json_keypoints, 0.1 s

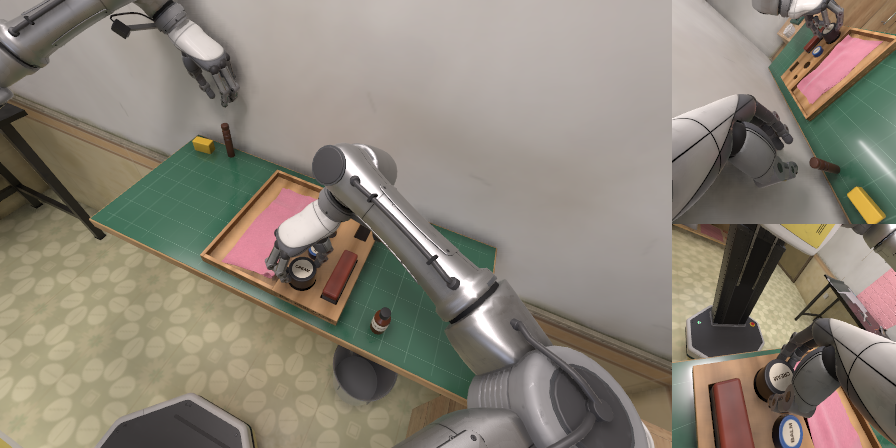R 511 -177 61, 1 -1 -100, -72 70 -1, 46, tips 13 18 134, 26 81 135, 7 80 135, -11 47 60. L 766 185 178, 19 0 -98, -1 100 0, 26, tips 15 -29 134, 26 -72 136, 7 -72 135, -11 -44 71. Base. Camera 252 -315 574, 59 19 -78, 41 -91 9
{"right": {"points": [510.3, -175.8, 181.4, 534.9, -199.7, 61.7, 487.4, -153.3, 61.0], "thumb": [13.2, 18.0, 134.1], "index": [26.1, 80.9, 135.4], "middle": [7.1, 80.3, 135.1], "ring": [-11.0, 46.5, 60.2]}, "left": {"points": [743.1, 185.0, 295.3, 765.8, 207.9, 177.4, 766.3, 161.8, 177.6], "thumb": [15.1, -29.4, 133.9], "index": [25.5, -71.7, 135.6], "middle": [7.0, -71.7, 135.3], "ring": [-10.8, -43.6, 71.0]}, "base": [0.0, 0.0, 0.000]}

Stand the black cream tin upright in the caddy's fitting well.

{"right": {"points": [510.5, -175.6, 178.5, 529.7, -194.3, 58.7, 493.0, -158.4, 58.2], "thumb": [14.1, 37.5, 130.2], "index": [24.7, 70.8, 133.5], "middle": [6.8, 71.3, 132.6], "ring": [-10.9, 46.0, 60.4]}, "left": {"points": [743.4, 184.9, 295.1, 766.0, 207.9, 177.3, 766.5, 161.5, 177.4], "thumb": [14.8, -29.5, 133.9], "middle": [7.1, -72.0, 135.1], "ring": [-10.8, -42.9, 71.0]}}
